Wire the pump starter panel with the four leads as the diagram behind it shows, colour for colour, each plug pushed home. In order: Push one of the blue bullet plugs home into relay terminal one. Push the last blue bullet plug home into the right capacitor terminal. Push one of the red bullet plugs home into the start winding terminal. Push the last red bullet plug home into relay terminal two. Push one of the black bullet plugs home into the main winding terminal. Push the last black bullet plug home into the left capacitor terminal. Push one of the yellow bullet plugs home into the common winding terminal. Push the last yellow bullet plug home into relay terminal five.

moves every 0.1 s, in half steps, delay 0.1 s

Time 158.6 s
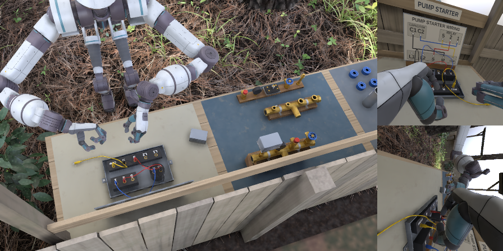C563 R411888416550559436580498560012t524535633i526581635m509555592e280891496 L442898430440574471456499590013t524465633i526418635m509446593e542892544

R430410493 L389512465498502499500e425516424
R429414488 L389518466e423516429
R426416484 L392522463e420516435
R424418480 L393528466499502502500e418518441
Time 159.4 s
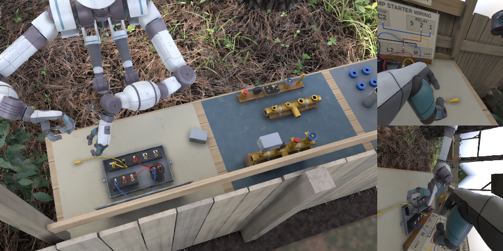C563 R383855412550559437579498561012t524535633i526581635m509555592e272877498 L398910416439575473459500591013t524465633i526418635m509446593e510901520

R491490495 L475556491e478530502
L495532497499500502500
L499516502
hold
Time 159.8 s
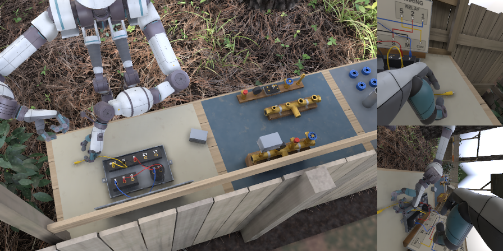C563 R381853411550559437579498561012t524535633i526581635m509555592e272877498 L393920415439574474461500592013t524465633i526418635m509446593e507905521

hold
hold
hold
L494504494
L485508489
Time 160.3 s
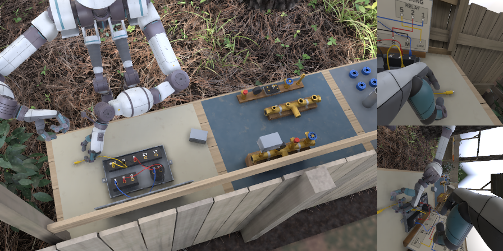C563 R381853411550559436580498561012t524535633i526581635m509555592e272877498 L393920414439574474461500592013t524465633i526418635m509446593e507905520

L477514483
L476518477
L477522476
L480524478
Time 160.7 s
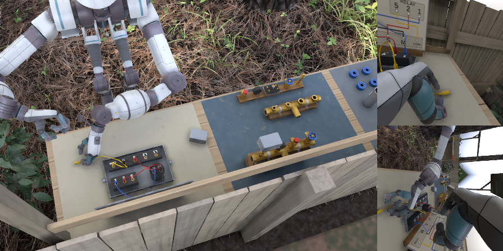C563 R381853411550559436580498561012t524535633i526581635m509555592e272877498 L388924410439574474461500592013t524465633i526418635m509446593e501906518

L489520483500500500500e485502494
L495516488e493498496
L499508493
L499506497
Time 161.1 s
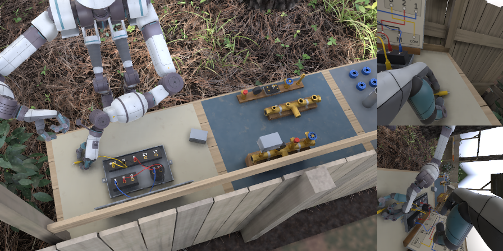C563 R381853411550559436580498561012t524535633i526581635m509555592e272877498 L386927407438574474461500592013t524465633i526418635m509446593e499907517

hold
hold
hold
L498496499
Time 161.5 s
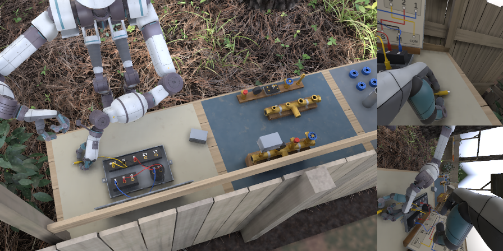C563 R381853411550559436580498561012t524535633i526581635m509555592e272877498 L386927407439574474461500592013t524465633i526418635m509446593e499907517

L498490499t500499500
L497492498
L497500498
L498506499
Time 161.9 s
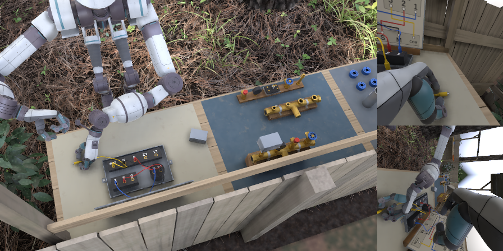C563 R381853411550559436580498561012t524535633i526581635m509555592e272877498 L386926407439574474461500592012t524464633i526418635m509446593e498906517

L500508500
L500508500
hold
hold
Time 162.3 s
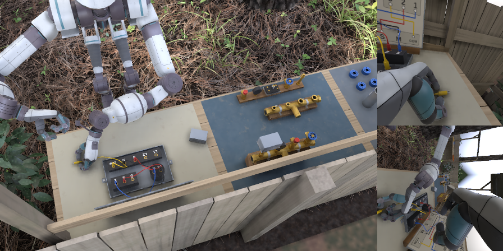C563 R381853411550559436580498561012t524535633i526581635m509555592e272877498 L386927407439574474461500592012t524464633i526418635m509446593e498907517

Lt500501500
hold
Lt499501501
hold
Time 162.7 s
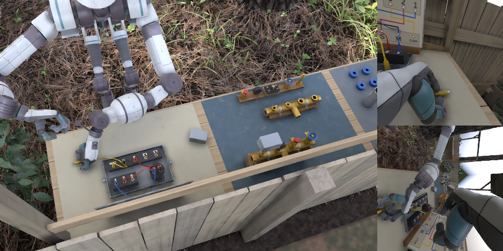C563 R381853411550559436580498561012t524535633i526581635m509555592e272877498 L386927407439574474461500592012t525464633i526419635m509446593e498907517

hold
Lt499498500i500503500
Lt500496500i501505500
hold
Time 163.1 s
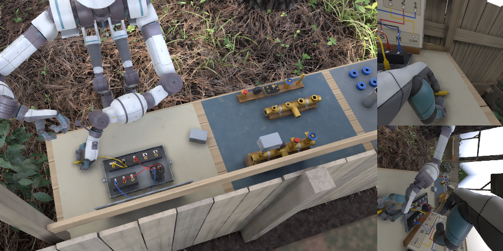C563 R381853411550559436580498561012t524535633i526581635m509555592e272877498 L386927407438574474461500592009t525463633i526421635m509446593e498907517

Li501505500
R500500500 Li500505500
L500502500t499499500i500505500
Lt499497500i500505500
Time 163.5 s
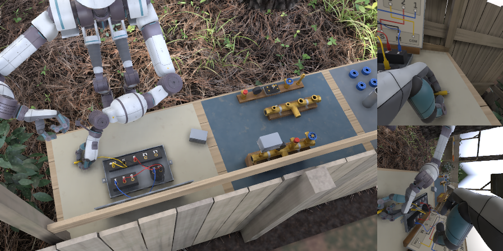C563 R381853411550559436580498561012t524535633i526581635m509555592e272877498 L386927407439574474461500592004t525460633i527427635m509446593e498907517

Lt499496500i500505500
Lt499496500i500505500
Lt499496500i500499500
Lt500498499i501503499m500500499
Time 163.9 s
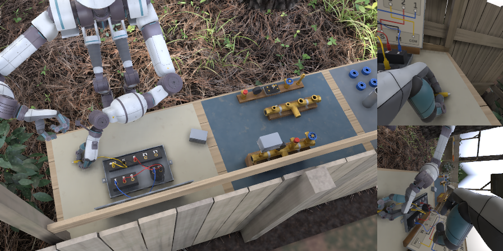C563 R381853411550559436580498561012t524535633i526581635m509555592e272877498 L386927407438574474461500592000t525458634i527431636m509446593e498907517

Lt500496498i501504498m500500497
Lm500501496
Li501505498m500500496
Lt500495498m500500496
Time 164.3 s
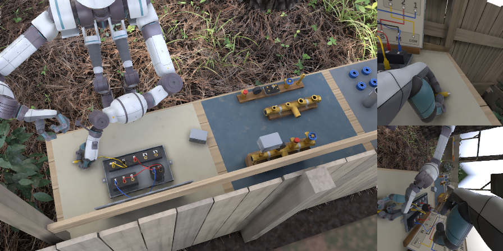C563 R381853411550559436580498561012t524535633i526581635m509555592e272877498 L386927407439574474461500592000t525457633i528431635m509446589e498907517

Li501506498m500500496
Lt500494497i501506497m500500496
hold
Lt500492497i501507496m500499497
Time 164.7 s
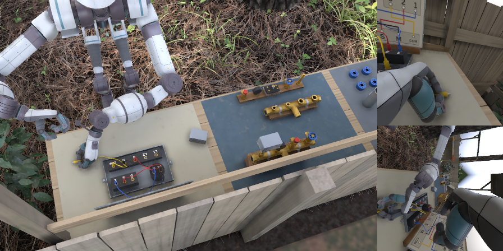C563 R381853411550559436580498561012t524535633i526581635m509555592e272877498 L386927407439574474461500592000t525457633i528432636m509446584e498907517

hold
Li501508496m500499497
Lt500491496m500499497
hold
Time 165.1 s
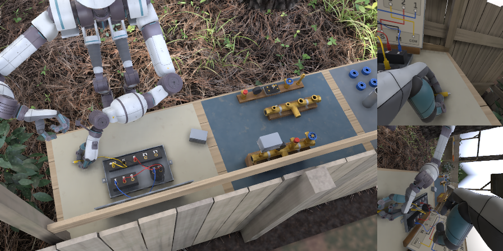C563 R381853411550559436580498561012t524535633i526581635m509555592e272877498 L386927407439574474461500592000t525457633i528432636m509444581e498907517

hold
L501480498497506494500
L504458497491514483500e513454484
L510436494487526470500e524422477
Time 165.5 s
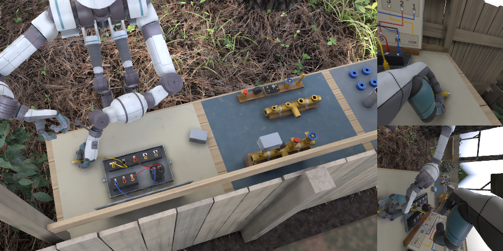C563 R381853411550559437580498561012t524535633i526581635m509555592e272877498 L386924407441577475465504594000t525457633i528432636m509444580e499903516

L520430493483534461500t500494497i501506496m500500499e530406475
L530428487482540458500i501506497e534400480
L538432485484544459500e535400487
L547436481486546460500t500493497i501507496e536400493
